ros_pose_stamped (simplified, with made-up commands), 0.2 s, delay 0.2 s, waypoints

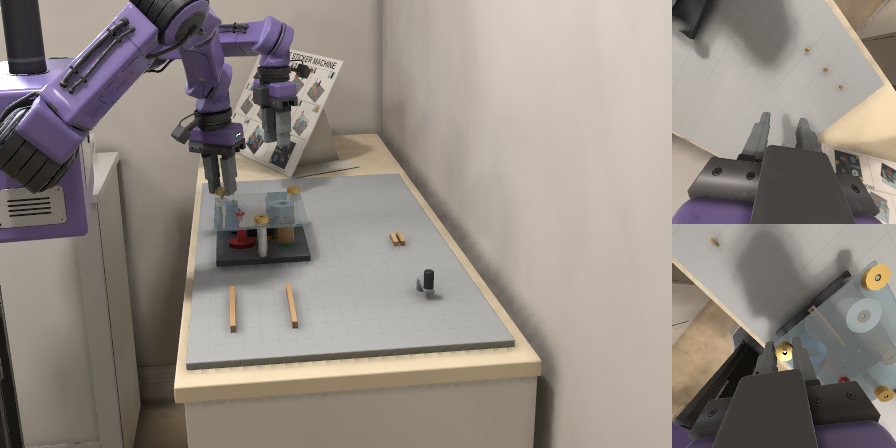R 368 57 104, 7 9 -99, 79 -61 0, 25. L 506 256 143, 0 0 -100, -43 90 0, 39. Base. Camera 230 -1585 574, 20 93 -32, 98 -22 -2
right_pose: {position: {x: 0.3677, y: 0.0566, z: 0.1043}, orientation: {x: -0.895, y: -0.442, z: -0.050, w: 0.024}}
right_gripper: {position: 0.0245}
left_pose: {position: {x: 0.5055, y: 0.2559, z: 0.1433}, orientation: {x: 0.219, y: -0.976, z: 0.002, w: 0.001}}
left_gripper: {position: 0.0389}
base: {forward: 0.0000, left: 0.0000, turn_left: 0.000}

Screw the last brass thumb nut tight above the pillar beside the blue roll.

right_pose: {position: {x: 0.3673, y: 0.0547, z: 0.1023}, orientation: {x: -0.997, y: 0.053, z: -0.054, w: -0.003}}
right_gripper: {position: 0.0154}
left_pose: {position: {x: 0.5058, y: 0.2560, z: 0.1432}, orientation: {x: 0.219, y: -0.976, z: 0.002, w: 0.000}}
base: {forward: 0.0000, left: 0.0000, turn_left: 0.001}
